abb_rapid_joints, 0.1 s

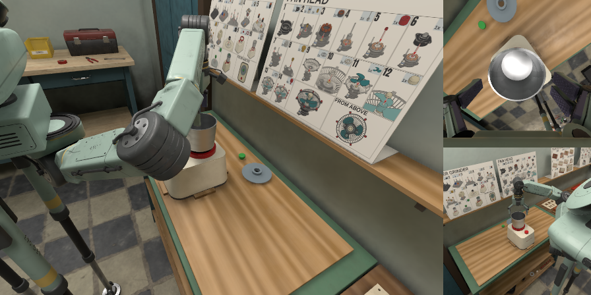R joints 60 112 -60 107 -58 109 99, 614 5 281, 1 0 -100, -64 -77 0, 120. Torso joints 618. Base. Camera 365 -591 615, 40 71 -58, 88 -47 3
MoveAbsJ [59.6,112.4,-59.8,107.3,-58.3,109.3,98.9], vmax, fine, tool0;
g_MoveTo 120.0;
Set_torso [617.8];
Set_base [0.0,0.0,0.0];

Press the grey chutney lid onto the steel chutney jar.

MoveAbsJ [59.6,112.7,-59.9,107.1,-58.8,109.5,98.7], vmax, fine, tool0;
g_MoveTo 80.0;
Set_base [0.0,-0.1,0.0];
